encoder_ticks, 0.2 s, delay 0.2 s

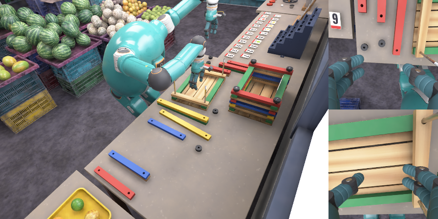R joints 119 58 -70 115 -80 93 2, 437 -81 891, 0 0 -100, -13 -99 0, 61, tips 0 -40 146, 12 39 147, -12 38 146. L joints 132 92 -70 121 -60 103 -36, 394 254 1020, 0 0 -100, -15 -99 0, 61, tips 0 40 145, 12 -39 147, -12 -39 147. Torso joints 355. Base. Camera 745 -940 1585, -39 61 -69, 89 45 -10
3397,2704,1247,3361,1143,3103,2076,61,0,-40,146,12,39,147,-12,38,146,3553,3092,1255,3421,1369,3223,1644,61,0,40,145,12,-39,147,-12,-39,147,355,0,0,2048

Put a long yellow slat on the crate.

3343,2890,1256,3420,1152,3093,1968,62,0,-40,145,12,39,147,-12,39,146,3551,3092,1254,3422,1367,3221,1644,62,0,40,145,12,-39,147,-12,-39,147,356,0,0,2048
